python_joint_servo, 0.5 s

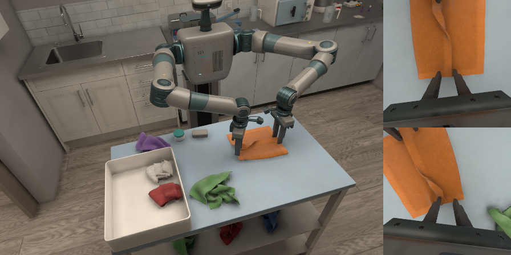R joints 96 16 -107 95 -86 74 -158, 596 -13 864, 0 0 -100, 83 -56 0, 38. L joints 96 40 -106 106 91 -76 -24, 586 203 864, -1 0 -100, -100 0 1, 38. Torso joints 664. Base. Camera 1363 -387 1761, -74 14 -66, 25 96 -7
right.servo_j([1.671, 0.275, -1.860, 1.657, -1.503, 1.299, -2.752])
right.gripper.move(0.038)
left.servo_j([1.668, 0.691, -1.858, 1.855, 1.582, -1.333, -0.415])
left.gripper.move(0.038)
torso.move(0.664)
base.move(0.000, 0.000, 0.000)

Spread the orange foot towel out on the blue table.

right.servo_j([1.661, 0.292, -1.855, 1.598, -1.487, 1.307, -2.821])
base.move(0.000, 0.000, -0.001)
